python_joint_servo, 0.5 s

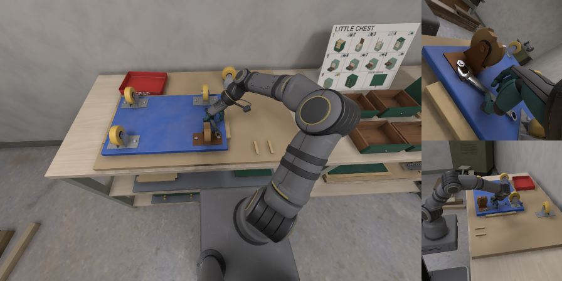R joints 40 37 53 97 16 65 -105, 438 122 57, -3 11 -99, -26 96 11, 12, tips 14 22 91, 15 57 92, 5 36 62. Torso joints 413. Base. Camera 9 155 591, 54 -3 -84, -5 -100 0
arm.servo_j([0.698, 0.646, 0.917, 1.696, 0.275, 1.142, -1.834])
arm.gripper.move(0.012)
arm.move_thumb(0.014, 0.022, 0.091)
arm.move_index(0.015, 0.057, 0.092)
arm.move_middle(0.005, 0.036, 0.062)
torso.move(0.413)
base.move(0.000, 0.000, 0.000)

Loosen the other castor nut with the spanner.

arm.servo_j([0.692, 0.659, 0.912, 1.706, 0.267, 1.127, -1.844])
